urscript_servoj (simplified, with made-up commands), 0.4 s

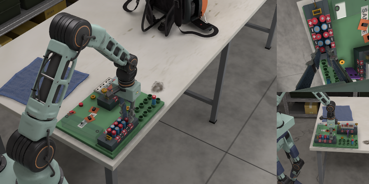R joints -24 32 -1 109 1 39 -3, 462 180 951, 0 0 -100, -42 91 0, 20. Torso joints 423. Base. Camera -101 -791 2066, 40 64 -66, 84 -54 0
servoj([-0.4159, 0.5670, -0.0223, 1.8999, 0.0124, 0.6743, -0.0470])
rq_move(217)
set_torso([0.423])
set_base([0.000, 0.000, 0.0000])

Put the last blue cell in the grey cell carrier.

servoj([-0.4124, 0.4731, -0.0217, 1.8379, 0.0077, 0.8303, -0.0465])
rq_move(204)
